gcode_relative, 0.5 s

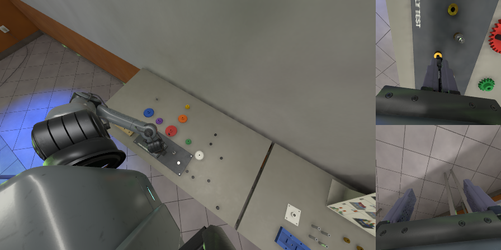R 20 -441 96, 0 0 -100, 0 100 0, 94. L 135 254 83, 0 0 -100, 97 26 0, 9. Base. Head 54 69. Camera 193 45 928, 21 29 -93, 81 -59 0

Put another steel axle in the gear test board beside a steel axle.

T2 G91 G1 X0.3 Y-5.1 Z-11.7 A0.0 B0.0 C0.0 S0.0
